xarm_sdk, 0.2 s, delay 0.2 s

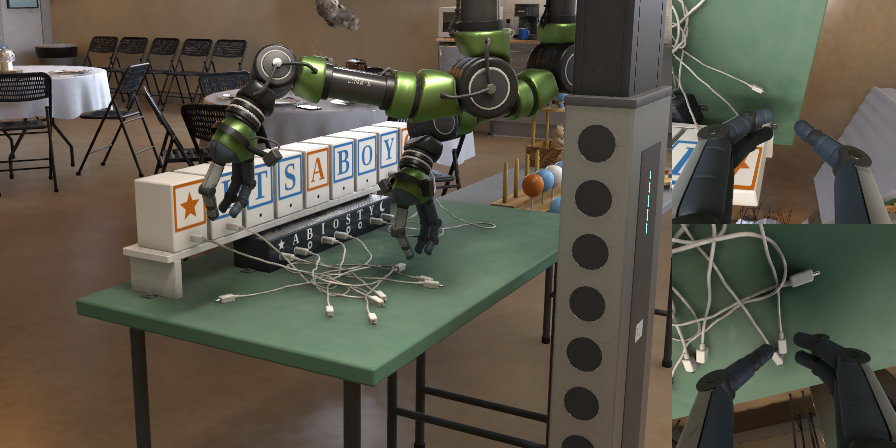R 205 134 864, -8 -2 -100, -21 -98 4, 22, tips 0 -20 146, 12 19 146, -12 19 147. L 379 489 991, 26 0 -96, 0 100 -1, 22, tips 0 20 146, 12 -19 146, -12 -19 147. Base. Camera -579 1659 1328, 52 -82 -24, -85 -53 -1
right.set_servo_cartesian([205.4, 133.9, 864.4, 177.8, 4.5, -12.2])
right.set_gripper_position(147)
right.move_thumb(0.0, -20.1, 145.5)
right.move_index(11.5, 18.6, 146.3)
right.move_middle(-11.5, 19.0, 146.6)
left.set_servo_cartesian([379.4, 488.6, 990.7, -179.6, 15.3, -179.7])
left.set_gripper_position(147)
left.move_thumb(0.0, 20.0, 145.5)
left.move_index(11.5, -18.9, 146.5)
left.move_middle(-11.5, -19.0, 146.6)
base.move(0.0, 0.0, 0.0)

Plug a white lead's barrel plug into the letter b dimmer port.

right.set_servo_cartesian([190.5, 136.7, 826.7, 177.9, 4.7, -14.4])
right.set_gripper_position(145)
right.move_thumb(0.0, -20.4, 145.8)
right.move_index(11.5, 19.0, 146.3)
left.set_servo_cartesian([379.3, 488.5, 990.7, -179.6, 15.3, -179.7])
left.set_gripper_position(150)
left.move_thumb(0.0, 20.5, 145.6)
left.move_index(11.5, -19.1, 146.7)
left.move_middle(-11.5, -18.8, 146.5)
base.move(0.1, 0.0, 0.0)
